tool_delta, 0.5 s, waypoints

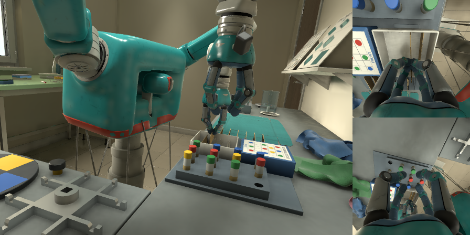R 97 64 406, 0 100 0, -65 0 76, 31, tips 0 -22 123, 22 0 123, 0 22 123, -22 0 123. L 123 168 625, 0 100 0, -89 0 -46, 0, tips 0 6 123, 7 0 123, 0 -7 123, -7 0 123. Base. Camera 250, 2 22 98, 100 -8 0

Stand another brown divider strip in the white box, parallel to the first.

R500500500500500500501t500500500i499500499m500500499r501500499 L500500526500500505500t500485491i481500488m500520487r519500487 B500500500
